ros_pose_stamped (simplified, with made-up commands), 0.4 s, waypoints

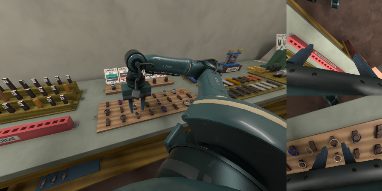R 325 -281 36, 1 0 -100, 51 86 0, 38. L 427 196 207, 0 0 -100, 0 100 0, 110. Base. Head -48 35. Camera 89 -65 330, 55 -60 -57, -74 -67 0
right_pose: {position: {x: 0.3248, y: -0.2815, z: 0.0363}, orientation: {x: 0.263, y: 0.965, z: 0.000, w: 0.004}}
right_gripper: {position: 0.0383}
left_pose: {position: {x: 0.4272, y: 0.1959, z: 0.2073}, orientation: {x: -0.001, y: 1.000, z: 0.000, w: 0.000}}
left_gripper: {position: 0.1100}
base: {forward: 0.0000, left: 0.0000, turn_left: 0.000}
head: {pan: -0.830, tilt: 0.611}

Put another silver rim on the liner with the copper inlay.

right_pose: {position: {x: 0.3235, y: -0.2795, z: 0.0120}, orientation: {x: 0.263, y: 0.965, z: 0.002, w: 0.002}}
left_pose: {position: {x: 0.4272, y: 0.1960, z: 0.2071}, orientation: {x: -0.001, y: 1.000, z: 0.000, w: 0.000}}
base: {forward: -0.0002, left: -0.0001, turn_left: 0.000}
